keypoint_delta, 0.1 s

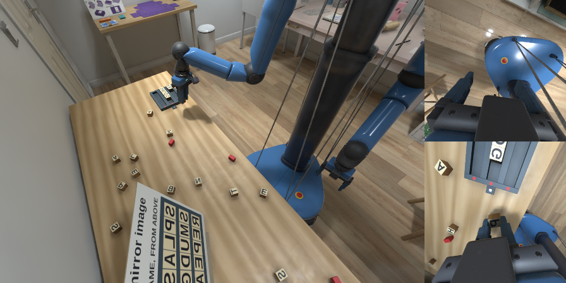R -178 590 765, -12 99 -9, 52 14 84, 25. L 491 823 422, 0 100 0, -67 0 74, 94. Base. Camera 1448, -4 77 63, 100 6 0

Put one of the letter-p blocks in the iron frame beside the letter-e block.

R471501554498499511497498487 B500500500
